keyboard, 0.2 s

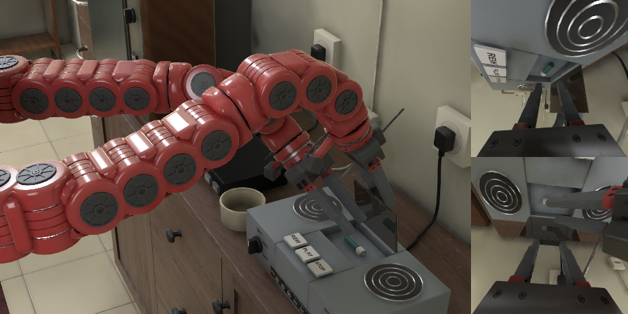R 234 665 1001, 42 88 20, -43 0 90, 40. L 191 719 991, 62 66 -42, 57 -2 82, 31. Camera 839, -1 51 86, 100 1 0

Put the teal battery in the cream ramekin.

R> x2 L> a2 f22
